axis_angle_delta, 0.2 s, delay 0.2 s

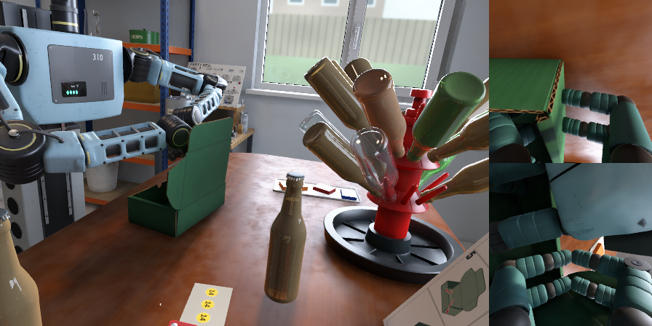R 469 140 828, 15 72 -67, 1 68 73, 0, tips 19 -5 109, 19 7 109, -19 7 109, -19 -6 109. L 406 143 765, 25 -2 -97, -2 100 -3, 2, tips 19 -4 104, 19 -22 111, -19 -23 112, -19 -4 103. Base. Camera 907 -622 1136, -41 87 -29, 89 44 7

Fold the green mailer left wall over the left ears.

right position: 0.0 0.0 -1.6; rotation: -0.63 0.64 -0.44 0.1; thumb: 0.0 0.6 -0.5; index: 0.0 -1.0 -0.9; middle: 0.0 -1.0 -0.8; ring: 0.0 1.0 -0.8
left position: -0.1 0.0 -0.4; rotation: 0.77 0.63 -0.14 0.7; gripper: 0.0; thumb: 0.0 -0.8 -0.4; index: 0.0 2.4 -2.8; middle: 0.0 2.1 -1.3; ring: 0.0 -1.4 -1.3
base: 0.0 0.0 0.0
